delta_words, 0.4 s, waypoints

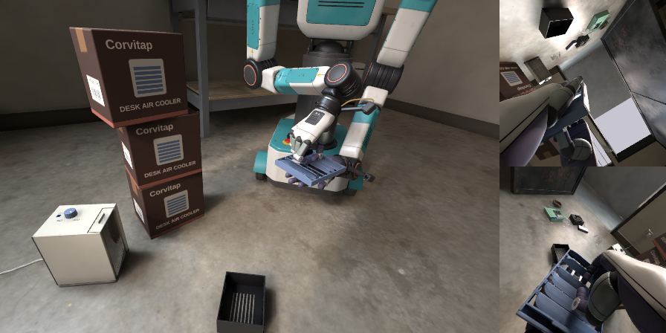R 168 285 540, 5 100 2, -81 5 -59, 0, tips 18 34 104, 19 61 104, 6 37 87, -9 31 79, -18 33 70. L 196 242 521, -32 -86 -41, 75 -49 45, 26, tips 55 -104 74, 27 -140 93, 4 -151 96, -18 -143 91, -40 -120 81. Camera 575, 3 49 87, 100 -5 0

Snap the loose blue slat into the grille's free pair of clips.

R down 4 tipleft 1t500499500i500501501m500499501r500500500l501500500 L left 1 up 1 tipaway 0 close 1t499500500i500500500m500501502r500500500l500501501
